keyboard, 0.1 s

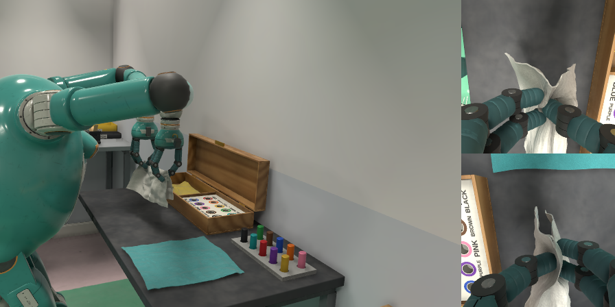R -172 330 1258, 0 100 0, -87 0 -49, 0, tips 0 8 140, 12 24 146, -12 23 146. L -275 330 1394, -1 100 0, 88 1 48, 0, tips 0 12 143, 12 -3 142, -12 1 145. Base. Camera 508, 1 19 98, 100 -6 0

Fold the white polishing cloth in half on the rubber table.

R> a1 w2 L> w1
